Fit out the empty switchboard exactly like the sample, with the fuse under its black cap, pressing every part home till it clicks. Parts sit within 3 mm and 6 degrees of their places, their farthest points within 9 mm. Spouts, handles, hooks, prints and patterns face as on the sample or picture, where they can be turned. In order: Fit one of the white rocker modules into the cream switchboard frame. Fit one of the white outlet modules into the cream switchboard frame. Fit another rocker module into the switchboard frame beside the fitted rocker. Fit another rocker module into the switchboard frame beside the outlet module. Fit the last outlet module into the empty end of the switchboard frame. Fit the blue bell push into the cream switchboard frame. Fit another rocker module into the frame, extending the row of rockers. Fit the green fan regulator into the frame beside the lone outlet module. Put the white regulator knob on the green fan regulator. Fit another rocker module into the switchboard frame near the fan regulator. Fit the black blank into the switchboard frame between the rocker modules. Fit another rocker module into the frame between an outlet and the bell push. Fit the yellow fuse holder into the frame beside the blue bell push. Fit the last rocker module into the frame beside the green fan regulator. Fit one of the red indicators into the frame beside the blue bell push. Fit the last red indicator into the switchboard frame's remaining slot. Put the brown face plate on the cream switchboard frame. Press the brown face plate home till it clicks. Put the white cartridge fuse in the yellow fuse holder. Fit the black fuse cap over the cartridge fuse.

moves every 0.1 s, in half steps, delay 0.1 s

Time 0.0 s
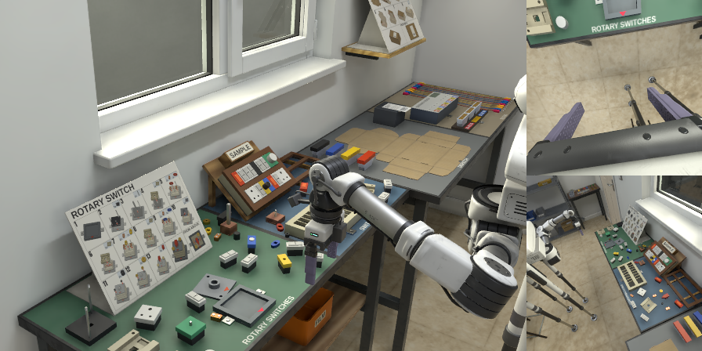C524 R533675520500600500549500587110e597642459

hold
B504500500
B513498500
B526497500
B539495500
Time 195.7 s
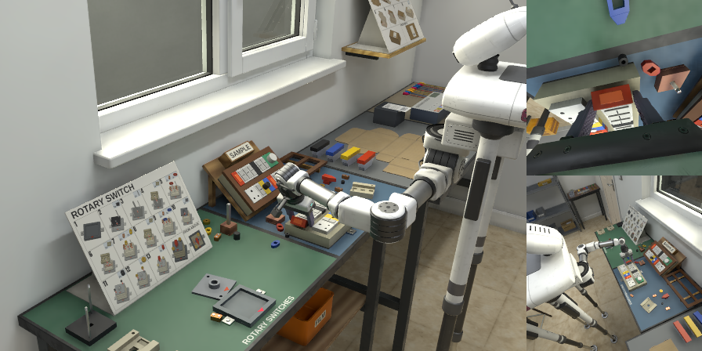C524 R536726665525588540417499555063e582674574

R499458498495500503460
R499470498485500509460
R499488498476500514460
R499500498474502518468
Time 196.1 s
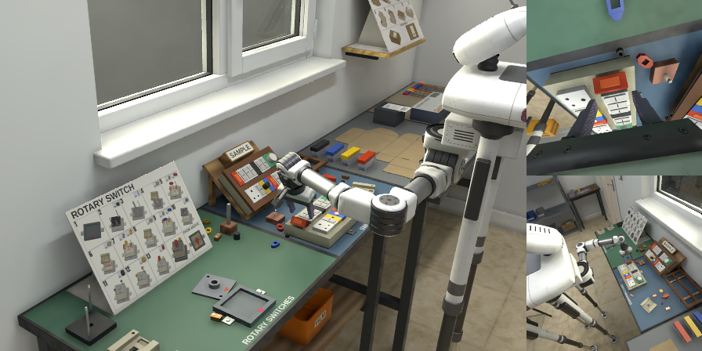C524 R536719665524590537417499555060e581668574

R498504497474502518500
R498504497473500516500
R498504497473500516500
R498502497476500514500
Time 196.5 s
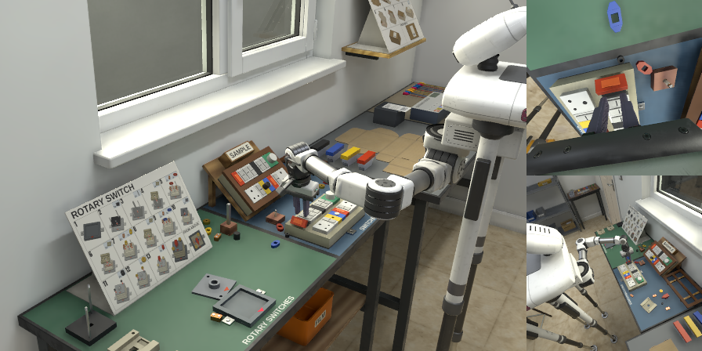C524 R535719664510598516417499556021e577658577

R498500497480500514500
R499500498487502510500
R500502500491502505500
hold
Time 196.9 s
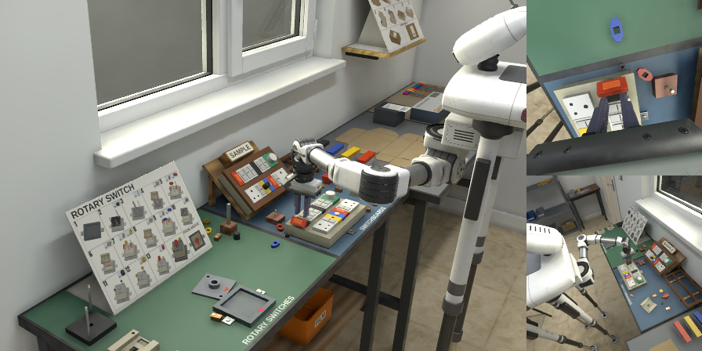C524 R535720664500600502418499557021e574652581

R500500500
hold
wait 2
R500506500500498500500
R501512502
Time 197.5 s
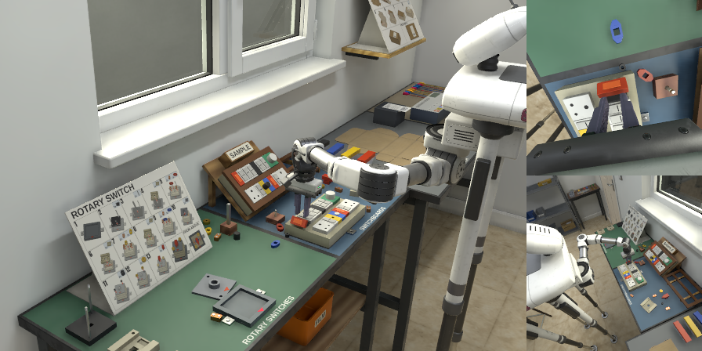C524 R535720663500600500418500557021e574651581

R501518502
R500520500
R500522500
R500530500
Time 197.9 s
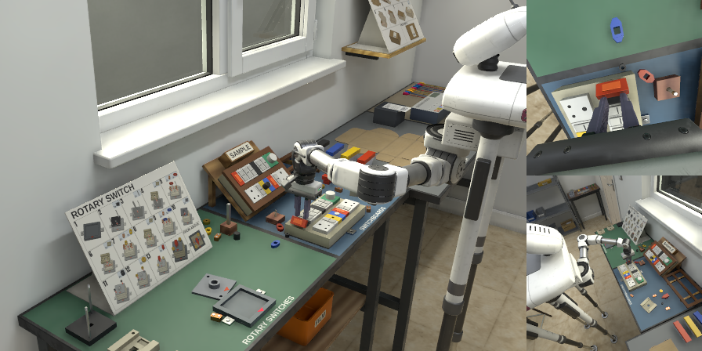C524 R535722664499600500417499556021e573652581

R500538500
R500546500
R500556500
R496506500500500500500
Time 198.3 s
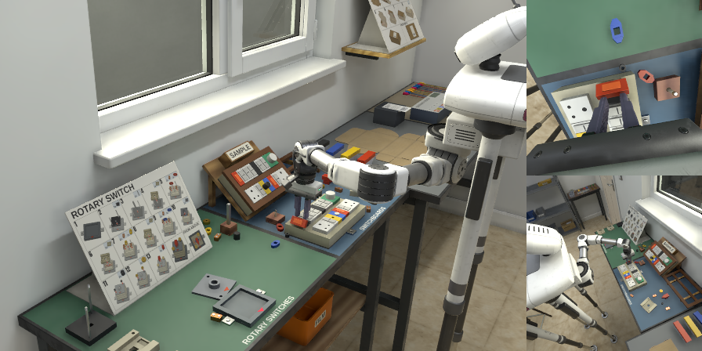C524 R535722664499600500417499556021e573652582

R494506501
R497506502502500499500
hold
hold
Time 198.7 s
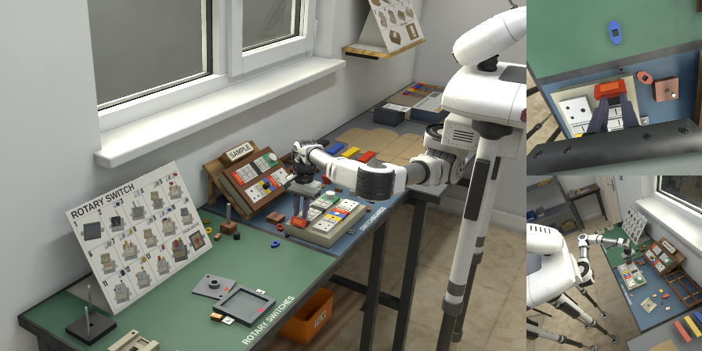C524 R534722664498600499417499556021e572651582

hold
R500502500
hold
R499498498
R499490498
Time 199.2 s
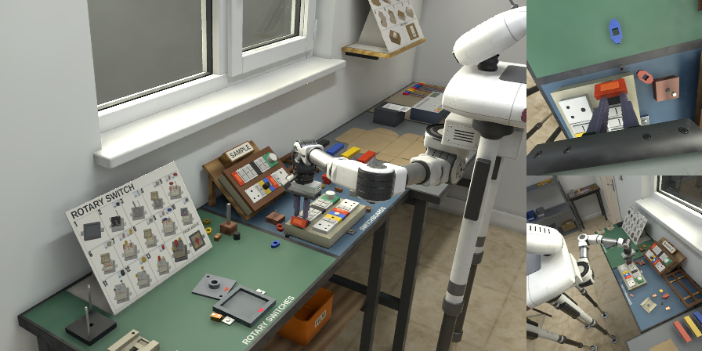C524 R535722664499600499417500556021e573651582

R500480500502500499500
R499472498507500496500
R497468495514500492540
R496480493522500487540
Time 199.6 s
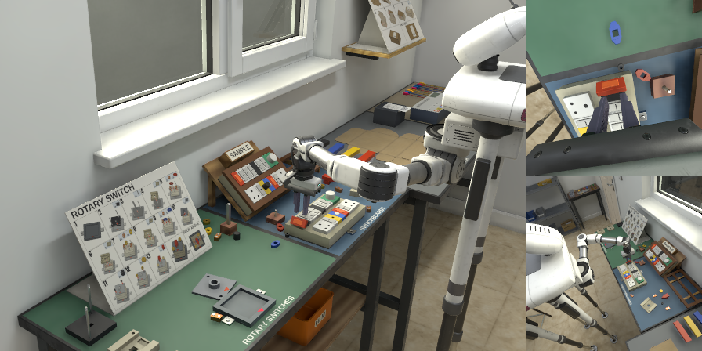C524 R534717664501600502417499556021e574650581

R495492491526500482540
R495502491528500481540
R494504490528500481540
R494506490528500481500
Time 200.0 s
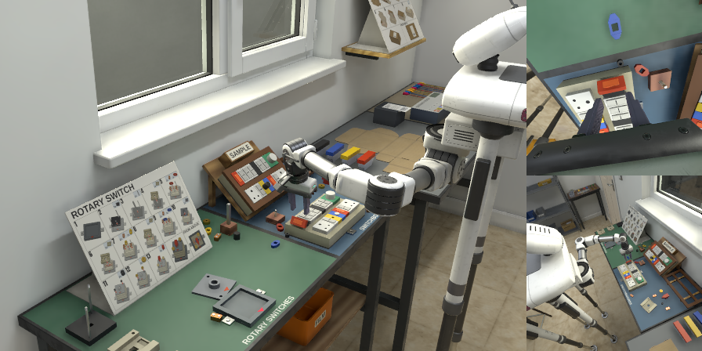C524 R533716662513597521417499556047e578657576

R494504490530500480500
R496504489530500480500
R496504489529500483500
R494504490529500483500
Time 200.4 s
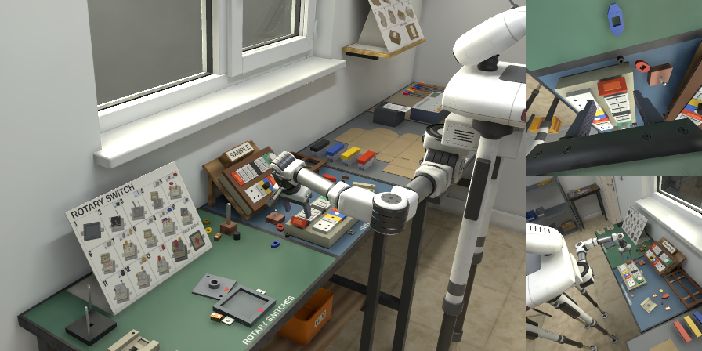C524 R532716659527587541417500556065e582668573

R494504490528500481500
R494504490528500481500
R494506490528500481500
R495508491530500480500
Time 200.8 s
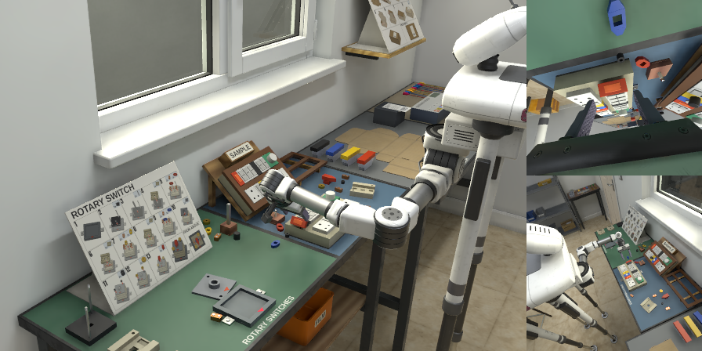C524 R531717657538572558417499556065e584678573

R496510493528502481500
R497512495523502484500
R498512497521500488500
R500508496514500492500
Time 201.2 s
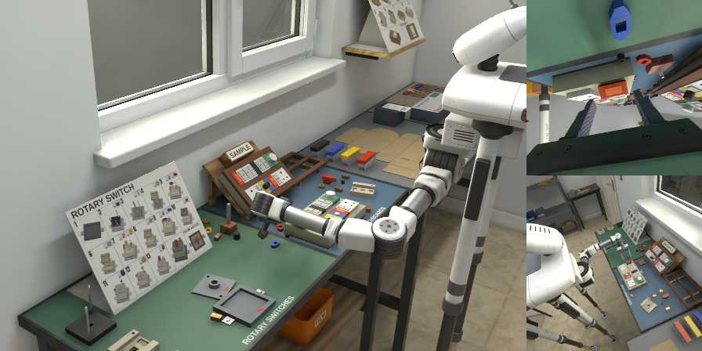C524 R530719656546556568417500556065e584688575

R501504497508500493500
R500502500
R500502500502500499500
hold
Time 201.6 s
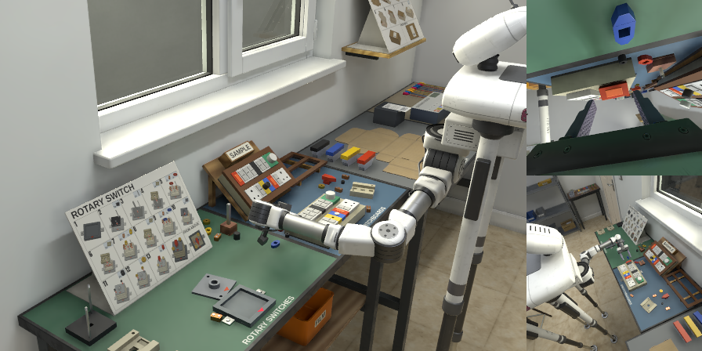C524 R530720655549549572417500556065e584692576

R500500500
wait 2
R502504503498500501500
R505510509
R508516514498498501500
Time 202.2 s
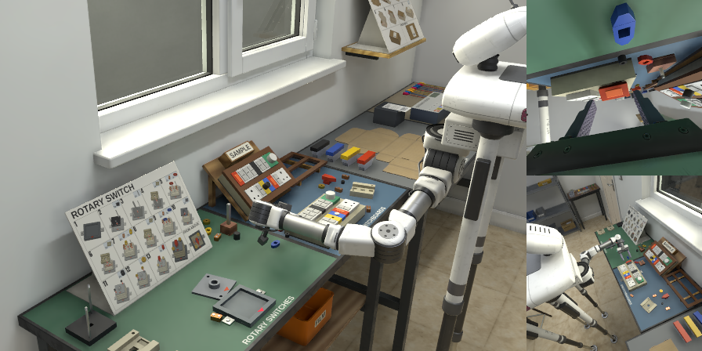C524 R530721656549549572417500556065e584692576

R509518515497498502500
R509516515
R508512514
R507510512
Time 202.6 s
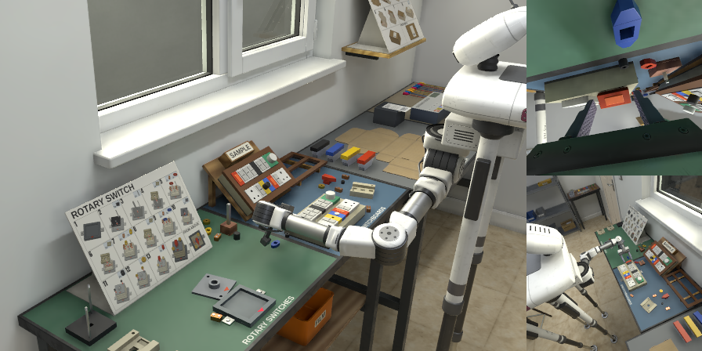C524 R532724659548551572417500556065e585693576

R505506509
R503504505
hold
hold
